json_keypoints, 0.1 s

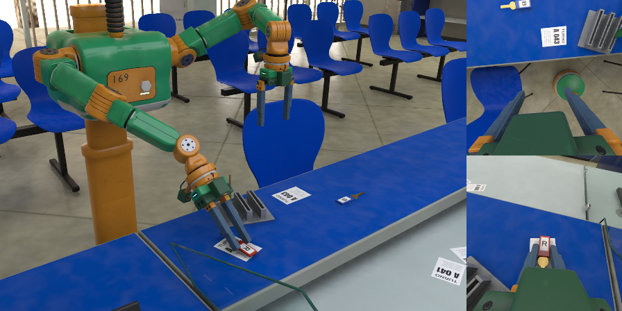R 589 10 838, 71 12 -69, 18 -98 2, 23. L 347 306 982, 0 0 -100, 0 -100 0, 80. Camera 1226 -488 1385, -73 55 -40, 60 80 1
{"right": {"points": [503.5, -3.8, 921.4, 585.2, 31.3, 837.9, 592.8, -11.0, 838.7]}, "left": {"points": [346.8, 306.3, 1101.9, 346.8, 256.1, 982.0, 346.6, 356.1, 981.9]}}

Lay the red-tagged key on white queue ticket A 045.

{"right": {"points": [503.0, -4.9, 920.2, 582.9, 41.1, 837.0, 594.4, -21.9, 837.8]}, "left": {"points": [346.6, 305.9, 1102.0, 346.7, 255.8, 982.0, 346.6, 355.8, 981.9]}}
